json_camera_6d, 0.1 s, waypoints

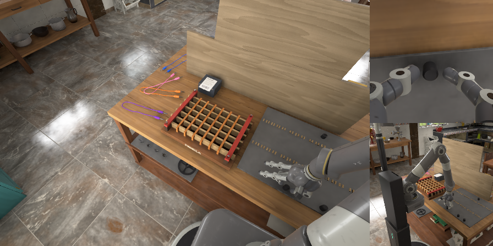R 467 287 821, -4 56 83, -76 -55 34, 34, tips 0 -29 176, 30 123 159, 0 27 178, -30 125 157. Base. Camera 872, 0 -59 -81
{"arm": {"position": [0.467, 0.287, 0.821], "rotation": [-0.648, 0.616, -0.448, -0.760, -0.554, 0.339], "gripper": 0.034, "thumb": [0.000, -0.029, 0.176], "index": [0.030, 0.123, 0.159], "middle": [0.000, 0.027, 0.178], "ring": [-0.030, 0.125, 0.157]}, "base": [0.000, 0.000, 0.000]}

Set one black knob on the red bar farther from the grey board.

{"arm": {"position": [0.467, 0.287, 0.822], "rotation": [-0.648, 0.615, -0.448, -0.760, -0.554, 0.339], "gripper": 0.021, "thumb": [0.000, -0.025, 0.175], "index": [0.030, 0.124, 0.158], "middle": [0.000, 0.020, 0.176], "ring": [-0.030, 0.124, 0.158]}, "base": [0.001, 0.000, 0.001]}
